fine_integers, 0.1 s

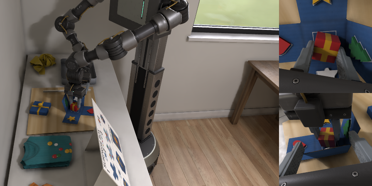R 449 -70 98, 70 54 -46, 61 -79 0, 82. L 498 -33 48, 0 0 -100, 36 -93 0, 39. Base. Camera 1304 975 1040, -68 -48 -56, -65 75 14
44914,-6984,9838,-23034,-7840,-13987,8208,49778,-3312,4771,-30842,-5761,6,3918,0,0,0

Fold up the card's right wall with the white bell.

45659,-7688,9832,-21804,-9570,-13172,7953,49764,-3275,4767,-30848,-5760,7,3329,9,0,1
